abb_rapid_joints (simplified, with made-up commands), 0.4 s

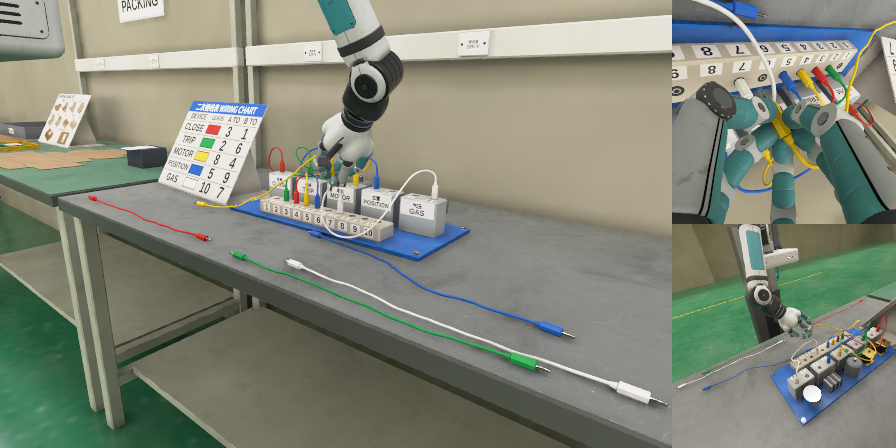R joints 30 61 88 61 51 -126, 640 -134 143, 34 59 -73, 54 51 66, 14, tips 0 -22 144, 11 -4 147, 7 9 145, -7 9 145, -10 -4 146. Torso joints 851. Camera -80 -672 302, 77 57 -29, 59 -80 2
MoveAbsJ [29.7,61.0,88.2,61.1,50.9,-126.2], v10, fine, tool0;
g_MoveTo 13.9;
Set_thumb [0.0,-22.0,144.1];
Set_index [10.9,-4.2,147.0];
Set_middle [7.4,8.9,144.9];
Set_ring [-7.2,8.6,145.1];
Set_little [-10.4,-3.8,146.2];
Set_torso [851.4];

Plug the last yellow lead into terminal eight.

MoveAbsJ [32.7,72.1,78.6,76.6,55.9,-138.1], v200, fine, tool0;
g_MoveTo 13.5;
Set_thumb [0.0,-3.5,133.1];
Set_index [-23.3,7.3,118.2];
Set_middle [-11.5,-15.8,120.1];
Set_ring [11.9,-17.0,120.3];
Set_little [20.7,6.8,119.0];
